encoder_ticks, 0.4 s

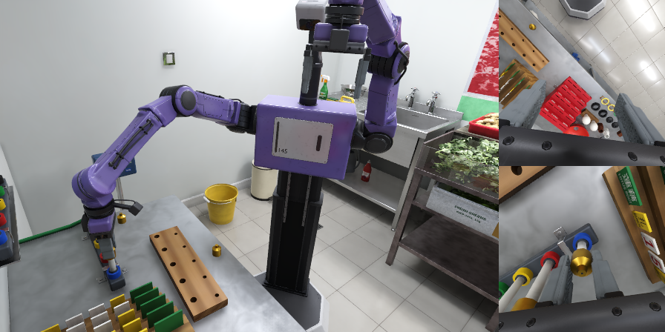R joints 120 24 2 58 4 -72 65, 613 -436 129, 0 0 -100, 84 54 0, 29. L joints 159 -5 30 45 57 -151 90, 459 73 581, 0 0 -100, 0 100 0, 94. Torso joints 812. Base. Camera 1106 77 704, -87 -23 -44, -28 96 4
3412,2321,2074,2704,2097,1229,2790,29,3858,1986,2386,2560,2691,328,3070,94,812,0,0,2048

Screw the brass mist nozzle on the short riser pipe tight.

3403,2244,1950,2698,2262,1239,3359,19,3858,1987,2386,2560,2691,327,3070,94,812,0,0,2048
